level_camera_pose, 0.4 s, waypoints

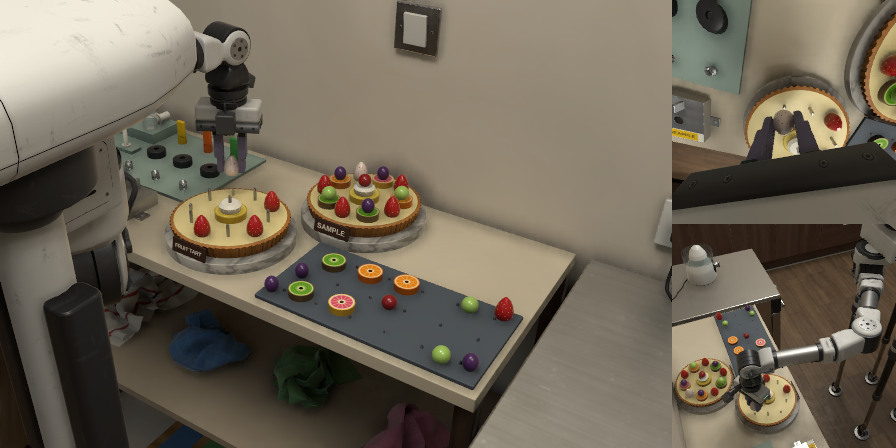R -173 620 1243, 0 100 0, 100 0 -5, 27. Base. Camera 729, 1 51 86, 100 -3 0
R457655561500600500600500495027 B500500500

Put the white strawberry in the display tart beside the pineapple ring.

R457657561500600500600500495014
